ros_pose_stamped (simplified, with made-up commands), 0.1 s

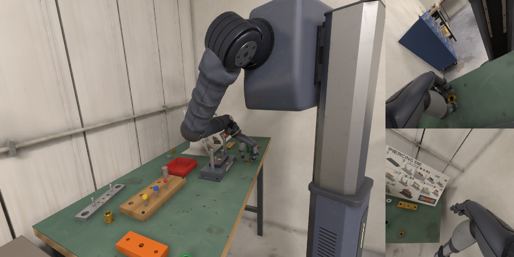R 378 -448 1212, 0 0 -100, 100 0 0, 96, tips 15 -12 123, 21 106 124, 4 106 125, -13 107 122, -28 104 102. L 292 -142 835, 0 0 -100, 83 56 0, 17, tips 16 -31 124, 21 -63 126, 4 -62 126, -13 -56 121, -28 -59 109. Base. Camera -240 598 1206, 78 -59 -21, -62 -78 -8
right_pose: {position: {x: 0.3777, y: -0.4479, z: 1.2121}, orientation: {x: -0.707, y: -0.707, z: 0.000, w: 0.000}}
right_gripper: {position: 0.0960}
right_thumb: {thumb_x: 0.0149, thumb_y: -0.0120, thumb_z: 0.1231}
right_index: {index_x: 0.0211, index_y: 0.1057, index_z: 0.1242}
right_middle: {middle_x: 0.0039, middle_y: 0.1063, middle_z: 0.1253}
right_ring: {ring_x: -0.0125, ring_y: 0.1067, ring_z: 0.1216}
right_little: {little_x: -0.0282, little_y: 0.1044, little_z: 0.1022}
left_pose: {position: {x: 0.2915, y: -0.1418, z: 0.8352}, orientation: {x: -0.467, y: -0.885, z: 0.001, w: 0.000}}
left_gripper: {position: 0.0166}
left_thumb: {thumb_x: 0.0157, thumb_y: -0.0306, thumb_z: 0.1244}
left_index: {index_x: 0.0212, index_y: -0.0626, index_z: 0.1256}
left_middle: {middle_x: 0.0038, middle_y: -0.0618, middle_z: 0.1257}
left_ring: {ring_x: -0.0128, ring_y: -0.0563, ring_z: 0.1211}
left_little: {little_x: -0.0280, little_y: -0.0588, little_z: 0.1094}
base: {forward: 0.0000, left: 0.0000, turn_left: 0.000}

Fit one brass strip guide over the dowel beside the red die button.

right_pose: {position: {x: 0.3778, y: -0.4478, z: 1.2121}, orientation: {x: -0.707, y: -0.707, z: 0.000, w: 0.000}}
left_pose: {position: {x: 0.2916, y: -0.1409, z: 0.8401}, orientation: {x: -0.467, y: -0.884, z: 0.000, w: 0.000}}
left_gripper: {position: 0.0020}
left_thumb: {thumb_x: 0.0161, thumb_y: -0.0388, thumb_z: 0.1226}
left_index: {index_x: 0.0209, index_y: -0.0580, index_z: 0.1244}
left_middle: {middle_x: 0.0039, middle_y: -0.0571, middle_z: 0.1238}
left_ring: {ring_x: -0.0128, ring_y: -0.0564, ring_z: 0.1211}
left_little: {little_x: -0.0280, little_y: -0.0589, little_z: 0.1093}
base: {forward: -0.0002, left: 0.0000, turn_left: 0.000}
